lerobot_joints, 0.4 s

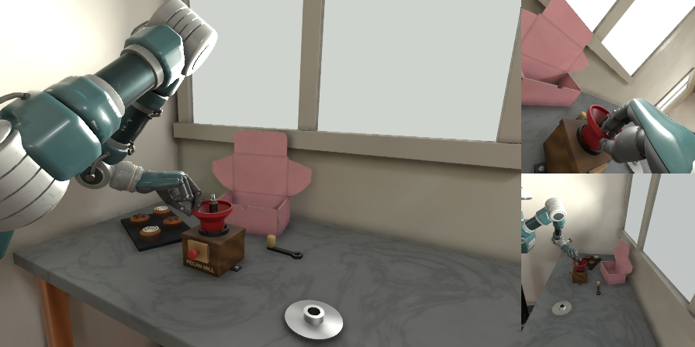R joints 127 6 -133 132 -106 104 -19, 441 -110 145, 34 -38 -86, 62 -60 51, 0, tips 15 41 124, 24 55 125, 6 55 125, -10 43 56, -22 42 51. Torso joints 654. Base. Camera -106 -576 398, 87 44 -23, 46 -89 1
{"j1.pos": 126.5, "j2.pos": 5.9, "j3.pos": -132.9, "j4.pos": 132.4, "j5.pos": -106.2, "j6.pos": 103.7, "j7.pos": -19.0, "grip.pos": 0, "thumb_x.pos": 14.8, "thumb_y.pos": 40.8, "thumb_z.pos": 124.1, "index_x.pos": 24.0, "index_y.pos": 54.8, "index_z.pos": 125.2, "middle_x.pos": 5.9, "middle_y.pos": 54.6, "middle_z.pos": 125.1, "ring_x.pos": -10.4, "ring_y.pos": 42.9, "ring_z.pos": 56.0, "little_x.pos": -22.2, "little_y.pos": 42.2, "little_z.pos": 50.7, "t1.pos": 653.8, "forward.pos": 0.0, "left.pos": 0.0, "turn_left.pos": 0.0}

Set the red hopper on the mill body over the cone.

{"j1.pos": 125.5, "j2.pos": 5.4, "j3.pos": -133.8, "j4.pos": 132.1, "j5.pos": -106.9, "j6.pos": 103.8, "j7.pos": -18.4, "grip.pos": 0, "thumb_x.pos": 17.8, "thumb_y.pos": 60.2, "thumb_z.pos": 116.1, "index_x.pos": 21.8, "index_y.pos": 45.1, "index_z.pos": 121.2, "middle_x.pos": 5.2, "middle_y.pos": 42.8, "middle_z.pos": 118.3, "ring_x.pos": -10.7, "ring_y.pos": 42.4, "ring_z.pos": 55.8, "little_x.pos": -21.7, "little_y.pos": 41.8, "little_z.pos": 51.0, "t1.pos": 653.9, "forward.pos": 0.0, "left.pos": 0.0, "turn_left.pos": 0.0}
